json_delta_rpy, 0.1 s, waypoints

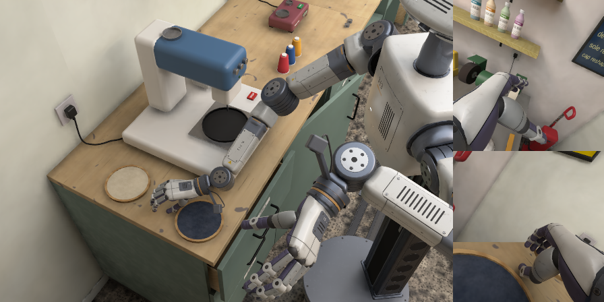R 746 -39 27, 61 5 -79, 78 6 62, 35, tips 15 24 123, 21 74 125, 4 74 125, -12 74 122, -27 77 110. L 522 424 565, 88 0 -47, -5 -99 -10, 96, tips 15 12 123, 21 -106 124, 4 -106 125, -13 -107 122, -28 -104 102. Camera 566 749 1203, -3 -65 -76, -100 9 -4

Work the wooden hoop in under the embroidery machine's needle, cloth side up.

{"right": {"position": {"x": 0.0, "y": 0.0, "z": -6.0}, "rotation": {"roll": 0.3, "pitch": 0.1, "yaw": -0.1}, "grip": 0.46, "thumb": {"thumb_x": 0.9, "thumb_y": -9.1, "thumb_z": 2.0}, "index": {"index_x": 0.0, "index_y": 0.1, "index_z": 0.0}, "middle": {"middle_x": 0.0, "middle_y": -0.5, "middle_z": 0.2}, "ring": {"ring_x": 0.0, "ring_y": -0.3, "ring_z": 0.0}, "little": {"little_x": 0.1, "little_y": -0.4, "little_z": 0.0}}, "left": {"position": {"x": 1.8, "y": 0.1, "z": -0.7}, "rotation": {"roll": 0.0, "pitch": 0.1, "yaw": 0.0}}}
